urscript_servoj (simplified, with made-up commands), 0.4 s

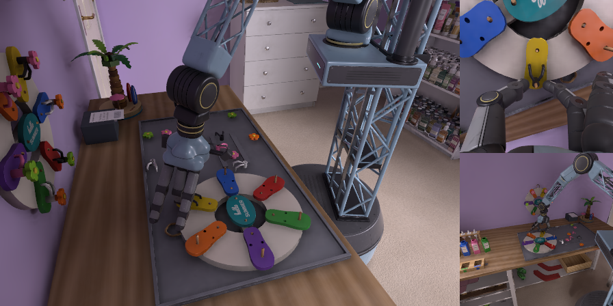R joints -51 52 0 89 -8 33 -22, 560 591 62, 13 4 -99, 17 98 6, 26, tips 0 -26 176, 30 116 165, 0 23 178, -30 117 163. Torso joints 517. Camera 417 1153 579, 5 -82 -57, -100 -6 1
servoj([-0.8952, 0.9107, -0.0009, 1.5553, -0.1379, 0.5687, -0.3838])
rq_move(212)
set_thumb([0.000, -0.026, 0.176])
set_index([0.030, 0.116, 0.165])
set_middle([0.000, 0.023, 0.178])
set_ring([-0.030, 0.117, 0.163])
set_torso([0.517])

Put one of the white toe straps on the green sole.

servoj([-0.8949, 0.8991, 0.0001, 1.5609, -0.1380, 0.5748, -0.3840])
rq_move(209)
set_thumb([0.000, -0.026, 0.175])
set_index([0.030, 0.123, 0.159])
set_middle([0.000, 0.024, 0.178])
set_ring([-0.030, 0.125, 0.157])
